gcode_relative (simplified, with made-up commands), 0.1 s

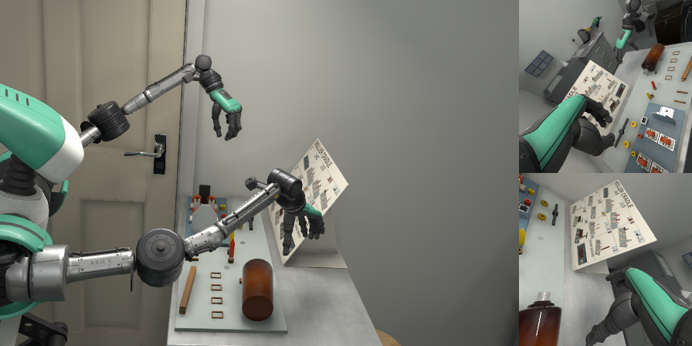R 734 -26 1010, 8 -5 -100, 73 69 2, 96, tips 15 -12 123, 21 106 124, 4 106 125, -13 107 122, -28 104 102. L 614 382 1165, 0 0 -100, -71 71 0, 18, tips 15 -30 124, 24 -63 126, 6 -63 125, -10 -41 66, -21 -39 60. Base. Camera 260 -1162 1648, 28 89 -35, 96 -26 10

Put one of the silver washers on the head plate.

T1 G91 G1 X-1.9 Y0.7 Z-1.6 A0.7 B1.0 C-1.0 S96.0
T2 G91 G1 X0.0 Y0.0 Z0.0 A0.0 B0.0 C0.0 S18.1
